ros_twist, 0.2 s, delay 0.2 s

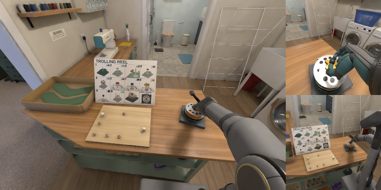R 508 -100 101, 52 25 -82, 45 -89 1, 11, tips 14 22 90, 14 56 92, 5 37 59. Base. Camera 24 166 566, 76 7 -64, 9 -100 0

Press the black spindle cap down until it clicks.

twist: {linear: {x: -0.001, y: -0.001, z: 0.033}, angular: {x: 0.00, y: 0.00, z: 0.00}}
gripper: {position: 0.007}
thumb: {thumb_x: 0.001, thumb_y: 0.020, thumb_z: 0.001}
index: {index_x: 0.000, index_y: -0.016, index_z: -0.001}
middle: {middle_x: 0.000, middle_y: 0.000, middle_z: 0.000}
cmd_vel: {linear: {x: 0.000, y: 0.000}, angular: {z: 0.00}}
